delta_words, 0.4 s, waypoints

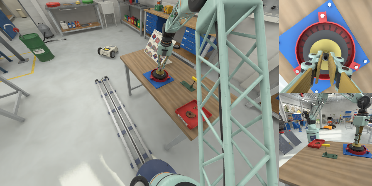R 216 584 782, 0 100 0, 98 -1 -20, 16. Base. Camera 696, 0 78 62, 100 0 0

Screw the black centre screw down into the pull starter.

R away 1 cw 36 close 16 B500501500
